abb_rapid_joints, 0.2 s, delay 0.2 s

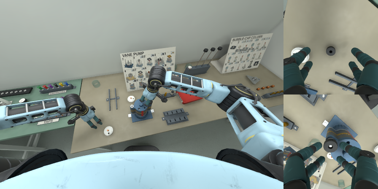R joints 63 31 -77 112 -116 90 117, 409 -38 949, 9 10 -99, -77 64 0, 37, tips 18 -26 131, 19 27 131, -19 21 130, -19 -22 130. L joints 84 79 -122 126 -115 61 95, 321 308 849, 0 0 -100, 75 66 0, 89, tips 18 53 131, 19 -52 131, -19 -52 131, -19 52 132. Torso joints 762. Base. Head 0 57. Camera 123 1 1449, 54 0 -84, 0 -100 0
T_ROB_R: MoveAbsJ [62.7,30.7,-77.1,112.2,-116.1,90.0,117.0], vmax, fine, tool0;
T_ROB_R: g_MoveTo 36.9;
T_ROB_R: Set_thumb [18.4,-26.4,130.8];
T_ROB_R: Set_index [18.6,26.7,130.8];
T_ROB_R: Set_middle [-18.6,21.4,129.9];
T_ROB_R: Set_ring [-18.6,-21.5,129.9];
T_ROB_L: MoveAbsJ [83.9,79.4,-121.6,125.8,-115.4,60.8,94.8], vmax, fine, tool0;
T_ROB_L: g_MoveTo 88.9;
T_ROB_L: Set_thumb [18.4,52.6,130.8];
T_ROB_L: Set_index [18.6,-52.5,131.4];
T_ROB_L: Set_middle [-18.6,-52.1,131.5];
T_ROB_L: Set_ring [-18.6,52.1,131.5];
Set_torso [762.2];
Set_base [0.0,0.0,0.0];
Set_head [-0.1,57.0];

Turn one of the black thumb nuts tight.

T_ROB_R: MoveAbsJ [67.5,30.8,-81.0,109.3,-104.4,87.4,50.6], vmax, fine, tool0;
T_ROB_R: g_MoveTo 34.4;
T_ROB_R: Set_thumb [18.3,-25.3,130.8];
T_ROB_R: Set_index [18.6,26.2,130.7];
T_ROB_R: Set_middle [-18.6,24.7,130.5];
T_ROB_R: Set_ring [-18.6,-24.8,130.5];
T_ROB_L: Set_index [18.6,-52.5,131.3];
T_ROB_L: Set_middle [-18.6,-51.9,131.5];
T_ROB_L: Set_ring [-18.6,52.5,131.5];
Set_base [0.0,-0.2,0.0];
Set_head [-0.2,57.1];
